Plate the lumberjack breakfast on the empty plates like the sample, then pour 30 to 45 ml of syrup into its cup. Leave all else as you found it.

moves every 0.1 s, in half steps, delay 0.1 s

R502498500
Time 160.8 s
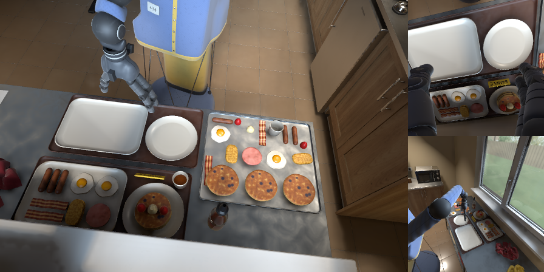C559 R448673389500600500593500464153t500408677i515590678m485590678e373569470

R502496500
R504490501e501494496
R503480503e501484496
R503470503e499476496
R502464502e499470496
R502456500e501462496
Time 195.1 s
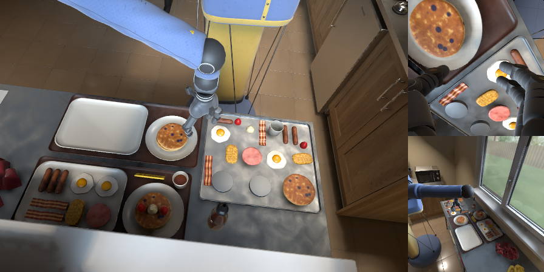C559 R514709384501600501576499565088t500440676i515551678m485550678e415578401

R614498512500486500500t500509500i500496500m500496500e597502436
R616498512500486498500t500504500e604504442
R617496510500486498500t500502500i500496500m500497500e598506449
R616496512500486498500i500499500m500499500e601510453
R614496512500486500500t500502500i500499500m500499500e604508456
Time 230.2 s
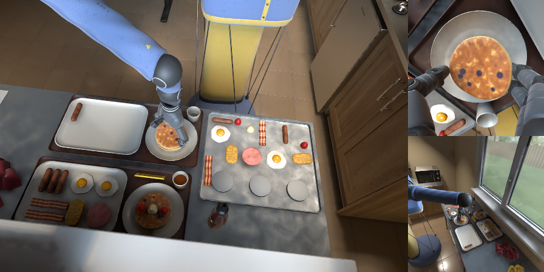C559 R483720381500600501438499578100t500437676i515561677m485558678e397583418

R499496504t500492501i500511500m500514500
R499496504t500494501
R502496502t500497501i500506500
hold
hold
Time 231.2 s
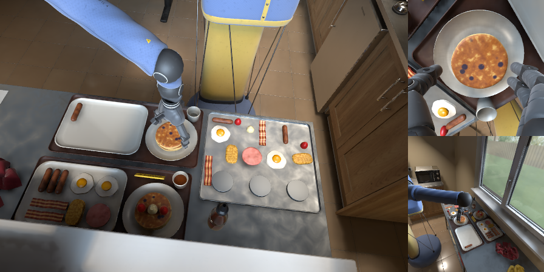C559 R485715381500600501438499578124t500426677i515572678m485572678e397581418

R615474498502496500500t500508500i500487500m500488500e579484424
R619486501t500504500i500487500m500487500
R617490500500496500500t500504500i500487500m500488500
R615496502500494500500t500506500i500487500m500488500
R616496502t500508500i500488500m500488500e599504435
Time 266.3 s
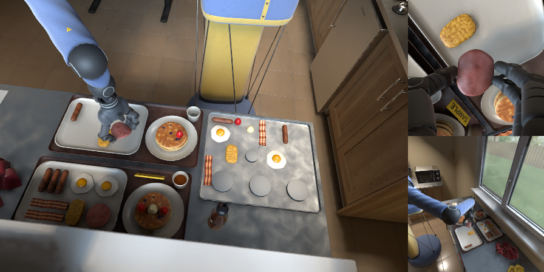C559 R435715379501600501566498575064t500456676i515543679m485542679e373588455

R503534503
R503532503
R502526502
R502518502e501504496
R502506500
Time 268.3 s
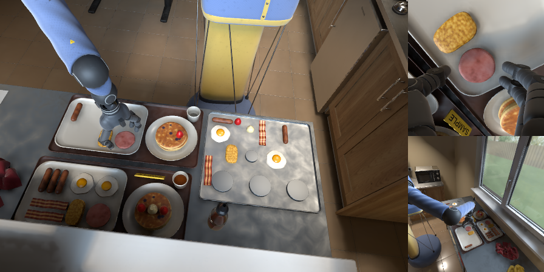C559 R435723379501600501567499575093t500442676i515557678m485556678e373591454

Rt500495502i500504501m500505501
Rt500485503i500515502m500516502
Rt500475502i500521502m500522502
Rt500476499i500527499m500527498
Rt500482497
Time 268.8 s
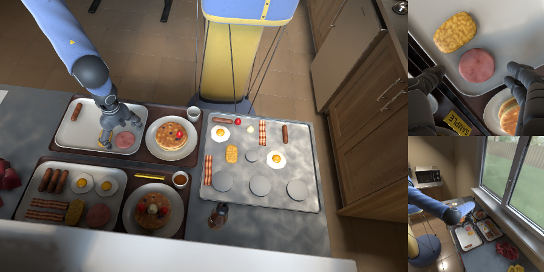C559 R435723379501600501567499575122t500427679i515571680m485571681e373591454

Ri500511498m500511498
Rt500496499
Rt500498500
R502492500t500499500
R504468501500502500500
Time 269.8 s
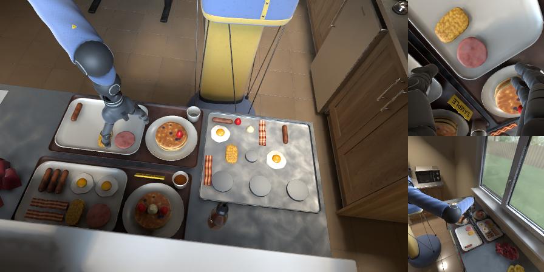C559 R443709377501600500573499568139t500418677i515580678m485580679e375586452

R615482481500528500500t500506500i500488500m500489500e548494417
R617490482500528500500t500506500i500488500m500489500e553494414
R614496485500528500500t500507500i500488500m500489500
R615496483500530498500t500507500i500488500m500489500
R615496483500532498500t500508500i500488500m500489500
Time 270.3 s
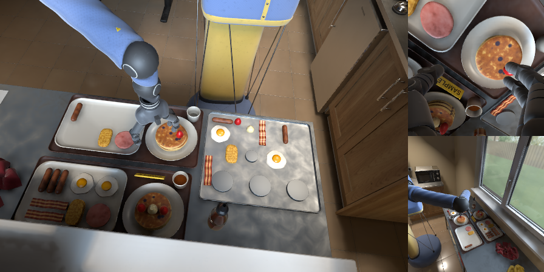C559 R472705372501600501588499548111t500429677i515562678m485564678e389583429

R615496481500532500500t500508500i500488500m500489500e568502419
R617498482500532500500t500509499i500488494m500488498e578502417
R615498481500530500500t500509500i500488489m500488493e579506424
R615498483498530498500t500510500i500494493m500488488e586490428
R615496483498530498500t500510500i500496493m500495492e590476430
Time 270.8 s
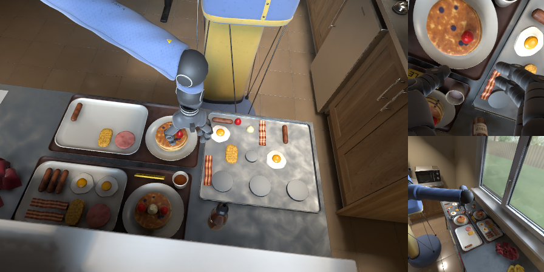C559 R502705367501600501598499520080t500442677i515542672m485545676e409584406

R615498481498528500500t500511494m500497494e596488432
R615508483500526500500t500512488e592516437
R611516482500524498500t500506496i500499499m500498498e591524445
R602524484498522498500t500502503i500497499m500497499
R574534490498518500500t500500499i500501500m500501500
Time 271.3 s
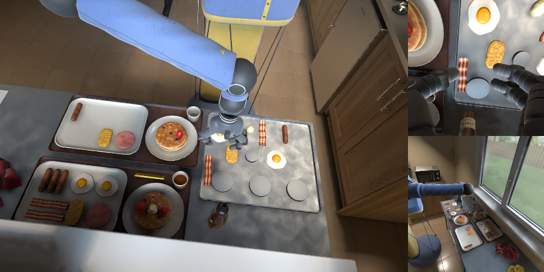C559 R532707361501600501600499495057t500459668i515538666m485538666e435582388

R544536496498512500500t500502496i500501500m500500499
R519524498t500503496i500499500m500499500
R506508501498502498500t500501495i500501500m500501500
hold
R502496502500500500500
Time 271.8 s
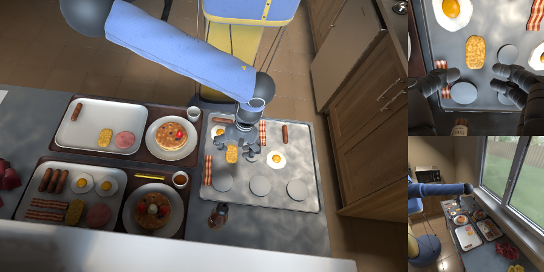C559 R543714360501600500599499485054t500461667i515537665m485537665e445589383

hold
R503502505
R503520515500498500500
R502540527
R502556529500496500500e500540500
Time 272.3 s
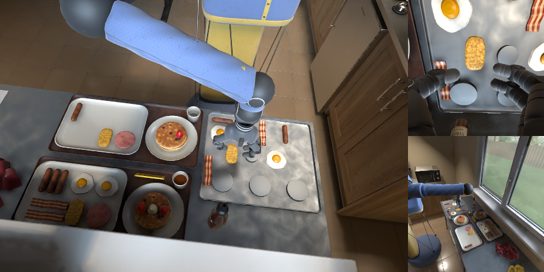C559 R543716361501600500599499486055t500461664i515538665m485538665e445590383

R501562523e504540499
R501552513
R501534504
R491520504
R480504506
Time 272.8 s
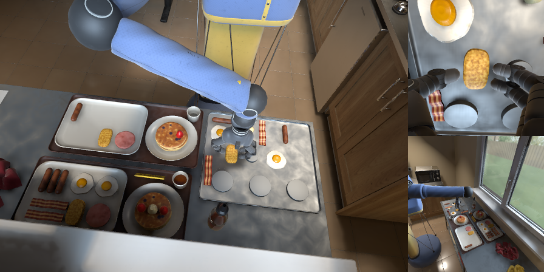C559 R543730365501600500599499488055t500461664i515538665m485538665e446599382

R474496506
R474498504
R489504504
R503510503t500502498i500496495m500496495
R508510502t500509496i500495498m500495498
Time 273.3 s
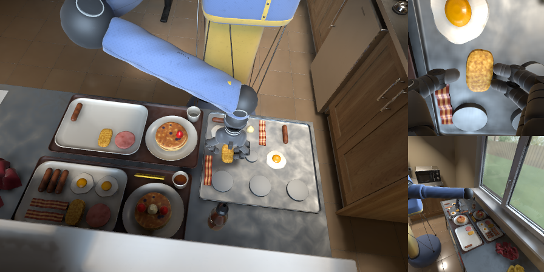C559 R537731366502600500599498488055t500461664i515538665m485538665e441600385

R504508501t500502500i500499500m500498500
R502506500t500502500i500498500m500498500
R500504500t500501500i500497499m500497499
R500506500
Ri500498499m500498499
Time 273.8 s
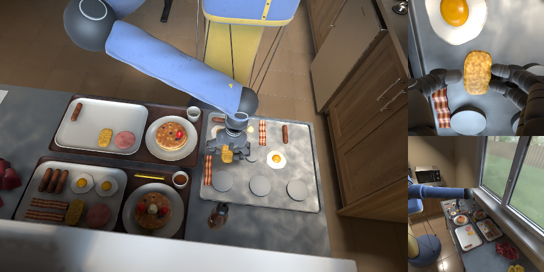C559 R538733366501600500599499488046t500466660i515534662m485534662e442601385

R502502502t500502499i500498498m500498498
Rt500506497i500494497m500494497
Rt500506497i500494498m500494498
R502496500
R502484500t500503499i500497499
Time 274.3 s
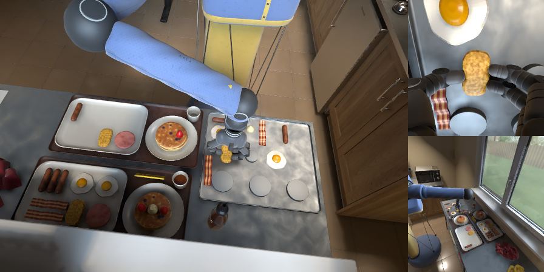C559 R538734366502600500599498488035t500471658i515529659m485528659e442602385

R502468502m500497500e498476500
R502448502t500502500i500497500
R502438502t500502500
R502454500
Rt500501500
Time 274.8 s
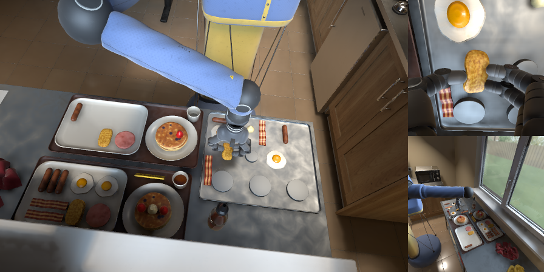C559 R538725366502600500599498488030t500473657i515525659m485526659e440595385

R502496500
Rm500499500
Rt500500501
R499486504i500501501
R495456505m500499500
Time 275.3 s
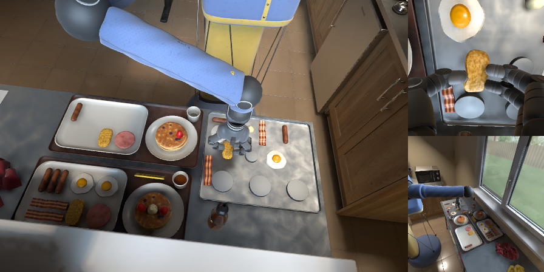C559 R538723366502600500599498488029t500474658i515524659m485526660e440594385

R481430504
R455422506e453450528
R430430511e431448542
R413446513
R402464514
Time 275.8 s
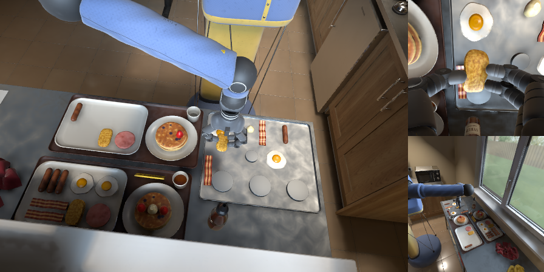C559 R529708367502600500599498488030t500473659i515525660m485526660e430583391

R398480516
R394488515e416492569
R394494517e420494572
R396496515e419500576
R396496515e422504579
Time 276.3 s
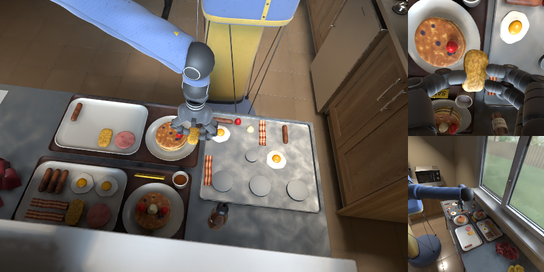C559 R501703370502600500599498488030t500473659i515525660m485526660e407580408

R396498515e426506581
R394498515e432506583
R394496515e438506582
R396496515e442506583
R396498515e446508584
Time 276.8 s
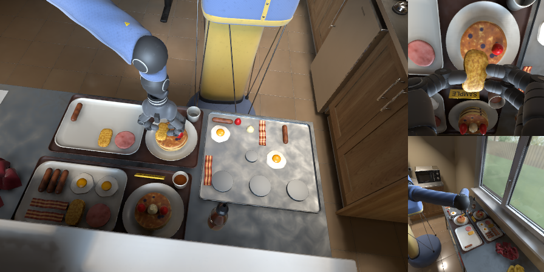C559 R473702374502600500599498488030t500473659i515525660m485526660e388580430

R396498515e447512586
R396496515e454510584
R396500517500498502500e459510581
R396504515e464514578
R396508515e469516573
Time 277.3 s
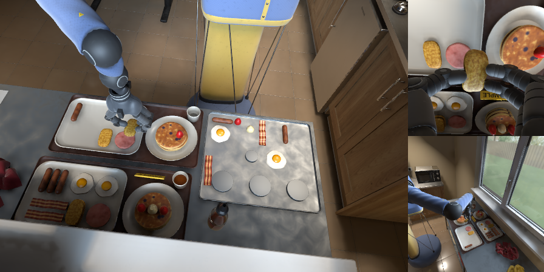C559 R445703378502600500599498488030t500473659i515525660m485526660e374582453

R398520516e475518564
R407536513
R424552511
R451558509
R479554503
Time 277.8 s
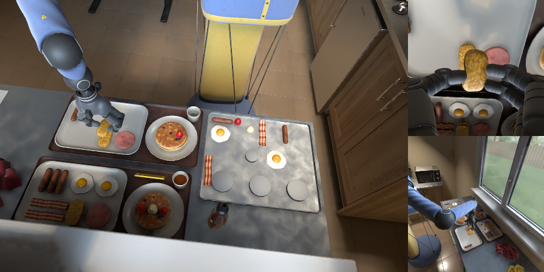C559 R419711381502600500599498489030t500473659i515525660m485526660e368587468

R495548503
R502540502
R503536503
R502534502e503508488
R502528500e505504489
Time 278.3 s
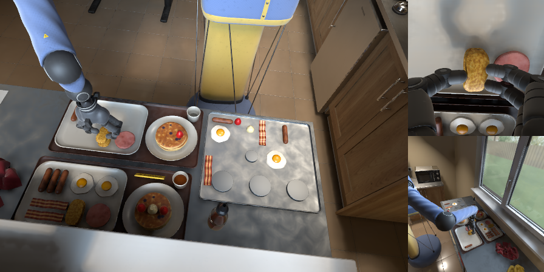C559 R416724381502600500599499489030t500473659i515525660m485526660e369591467

R502518502
hold
R502498502t500499500m500500501
R502494502t500496503i500505504m500504504
R502490502t500490507i500511507m500511507
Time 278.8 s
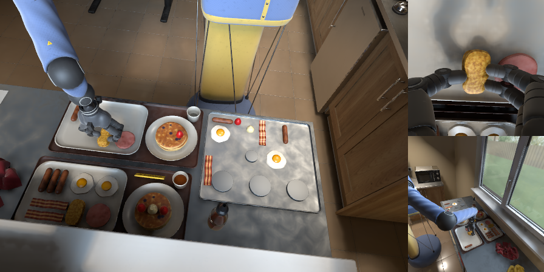C559 R416729381502600500599498489031t500473659i515525660m485526660e369592465

R502486502t500487508i500513507m500513507
R502484500t500489505i500513506m500511505
R502484500t500492503i500510504m500506502
R504478501t500495502i500505502m500502500
R503466503t500499500i500500501
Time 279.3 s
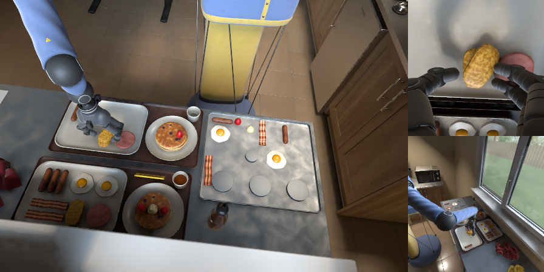C559 R416726381502600500599498489061t500458668i515541669m485541669e369591466

R502460502i500498499
R502474500t500502499m500500501
R502490500
hold
hold
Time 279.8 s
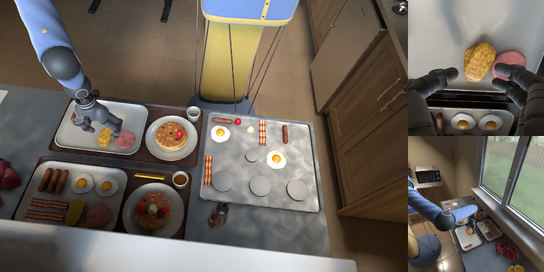C559 R416720381502600500599498489061t500457668i515541669m485541669e368590468

hold
hold
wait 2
R505498503500514500500
R507500506500528500500
R506500508500532500500
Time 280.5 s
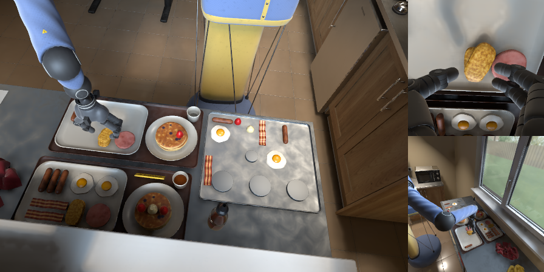C559 R416720381502600500599498485061t500458668i515541669m485541669e368590468

R505498505500532500500
R505500505500534500500e502500498
R505502505500534502500
R506508508500524502500
R506516508500512500500
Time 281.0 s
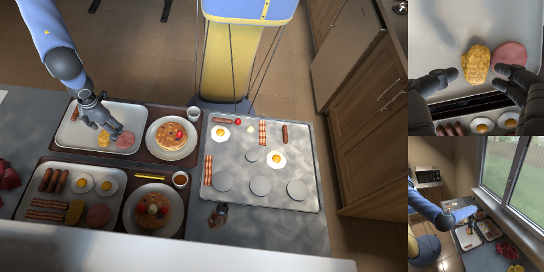C559 R417721382501600500590499456061t500458668i515541669m485541669e368590468

R506520508
R503520505498502500500t500502498i500495494m500496494
R502514502t500511491i500489492m500489491
R502510502500500500500t500507497i500499500m500499500
R502506500t500498500i500499496m500499496
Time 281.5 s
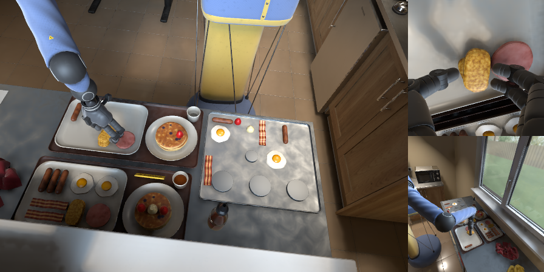C559 R418727383501600499587499450051t500462665i515535664m485536664e368592468

R502506500t500503497i500498497m500498497
R502504500t500505495i500497496m500497495
R502504502t500501496i500497499m500497498
Rt500499498i500497499m500497499
Rt500500499i500497500m500497500
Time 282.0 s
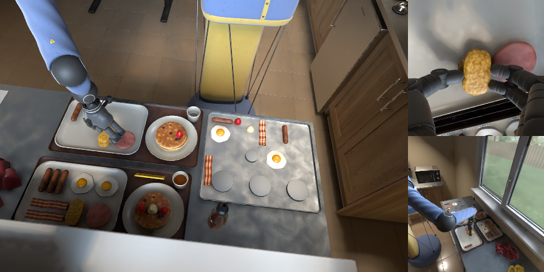C559 R418729383501600500587499451043t500467659i515532660m485533660e369593467

Rt500502500
Rt500503500
R502490500t500503500
R502484500500498500500t500504499i500497499m500497499
R500486498500486500500t500504499
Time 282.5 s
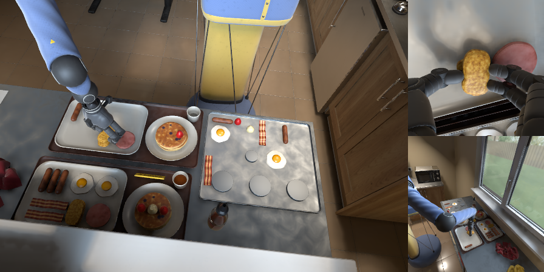C559 R418729383501600499587499451040t500468658i515530660m485530660e369593467

R497492495500472500500
R497496495500464500500e500494492
R497496495500462500500
R497496495500462500500t500500501
R497498495500468500500m500500501
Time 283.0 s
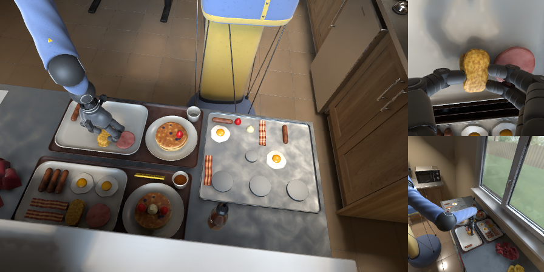C559 R417727382502600500596498473034t500471658i515528660m485528659e369592466

R498504498500480500500
R500508500
R502506502i500499500m500499500
hold
R502496502t500498503i500502503m500502502
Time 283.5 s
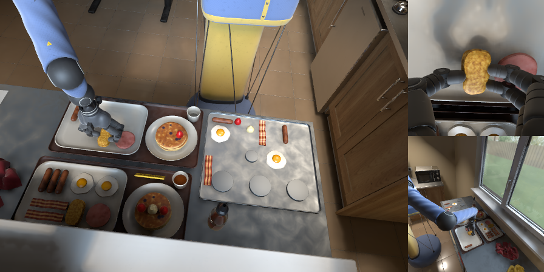C559 R416729381502600500599498488035t500471659i515528660m485528660e369592465

R502492502t500493505i500508507m500508506
R502488502t500488508i500511508m500511508
R502486502i500510507m500510507
R502486500t500493504i500506503m500506503
R502482500m500502501
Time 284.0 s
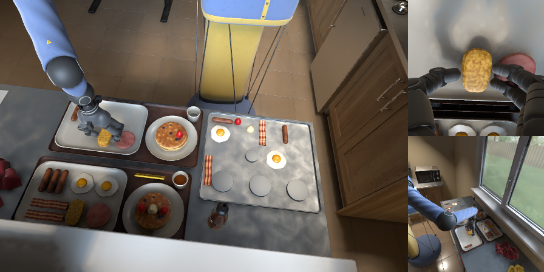C559 R416728381502600500599498488056t500460667i515538668m485538668e369592466

R502468500t500496502
R502456502t500500499
R502466502t500502498e499488506
Rt500502499
hold
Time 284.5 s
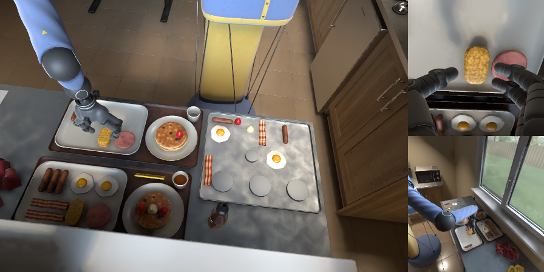C559 R416721381502600500599498488061t500458668i515541669m485540669e368590468

hold
hold
R510470502500502502500t500497504i500504506m500505506
R522444503500506502500t500497506m500504506
R551434503498510500500i500503505m500503505
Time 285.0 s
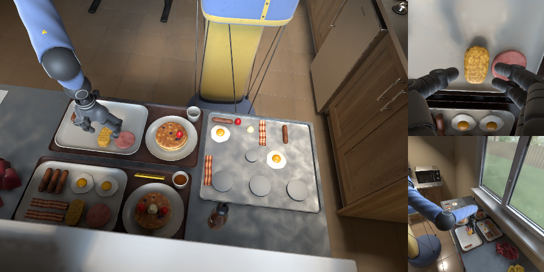C559 R416719381501600500599499488063t500457669i515542671m485542671e368589468

R577440505500512500500
R595454505502512500500t500499501e514480458
R604470503502514500500e519480445
R608482504500516500500t500499500e524490440
R609490509500516498500e526492438
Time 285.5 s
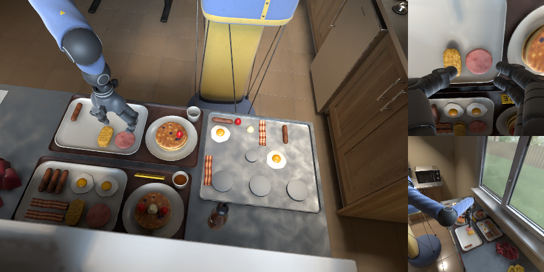C559 R436706382501600499597499477069t500454674i515545676m485545676e371584461

R609494509500516498500
R609494507500516498500
R612498505500516498500
R609498507500516498500e549498421
R609498507500516500500e549494421
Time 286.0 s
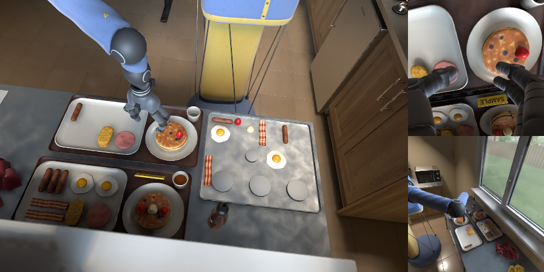C559 R464705383501600499593499462070t500453674i515545676m485545676e380583441

R609496507500518500500e556496418
R609496507500518498500e559500421
R609498507500516498500
R609500509500516498500
R609498507500516500500
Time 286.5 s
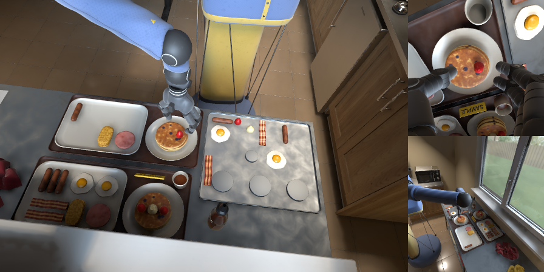C559 R493705385501600499586499448070t500453674i515545676m485545676e398582418

R609502509500514500500e583506423
R607508506500514500500e584508427
R601514505500512498500e582518437
R593524507500512498500e572530447
R568534507498510498500e554534463
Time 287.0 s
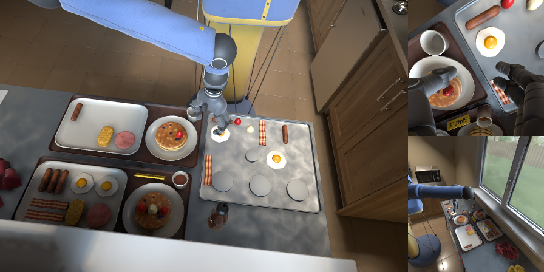C559 R520707386500600500578499437070t500453674i515545676m485545676e421584397

R540536505498506500500
R516520502
hold
R502498502
hold
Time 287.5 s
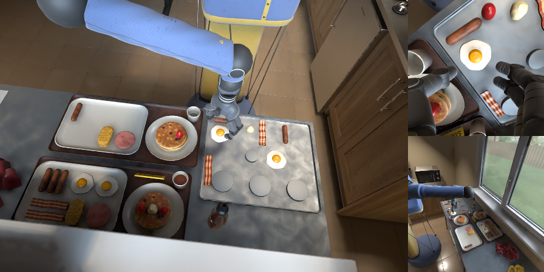C559 R530714386501600499575499433070t500453674i515545676m485545676e430589390

hold
hold
R505510507500506500500
R508524512500514500500
R509538514500522500500
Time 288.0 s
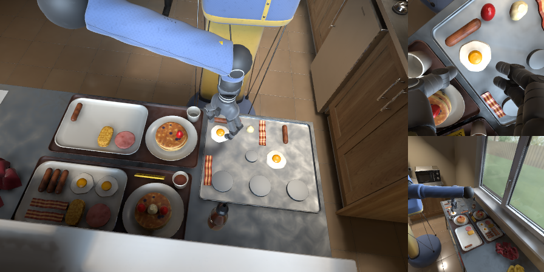C559 R531716387501600499573499431070t500453674i515545676m485545676e431590390

R509544514500524500500
R508546510500518500500
R506542508e504530499
R503534505498502500500
R501526504
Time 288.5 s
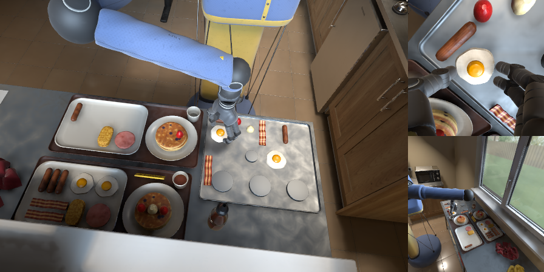C559 R532727389501600499562499422070t500453674i515545676m485545676e433600389

R502512502
R502504500t500503496i500496494m500496494
R502510500t500509490i500488484m500488484
R502514500t500513486i500488486m500488486
R502514500t500512490i500494494m500494494
